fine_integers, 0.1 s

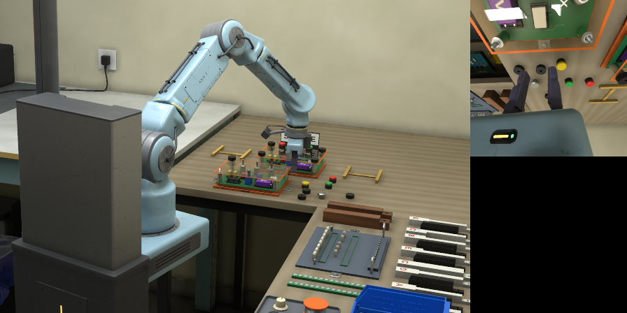R 641 -105 76, 0 0 -100, 92 40 0, 32. Base. Camera -1336 -1071 775, 82 49 -30, 52 -85 4
64094,-10460,7638,17210,26263,22,3156,0,0,0

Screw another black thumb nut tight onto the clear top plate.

64119,-13913,6338,13016,28578,25,3156,8,3,-4
